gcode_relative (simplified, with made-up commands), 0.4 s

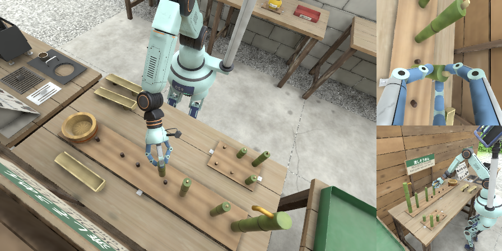R 601 99 195, 60 43 -68, 78 -51 36, 27, tips 0 -21 146, 18 11 145, -19 11 146. Base. Camera 828 215 891, -53 -9 -84, -34 94 11

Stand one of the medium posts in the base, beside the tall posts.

G91 G1 X1.9 Y-0.6 Z0.2 A0.0 B0.0 C-0.2 S11.7
M100 (index) 0.9 0.1 0.0
M100 (middle) -0.4 -0.7 -1.0
